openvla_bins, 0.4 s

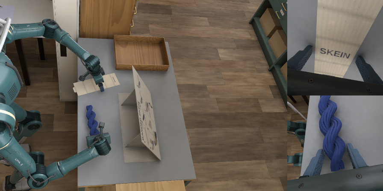R -250 204 1537, -32 -13 94, 94 -14 30, 53. L -259 -77 1724, 2 45 89, -41 -81 42, 101. Base. Camera 1448, 19 -53 -83

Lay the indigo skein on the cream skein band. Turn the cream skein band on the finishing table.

128 128 128 128 128 128 101 128 128 128 128 129 127 197 128 128 128
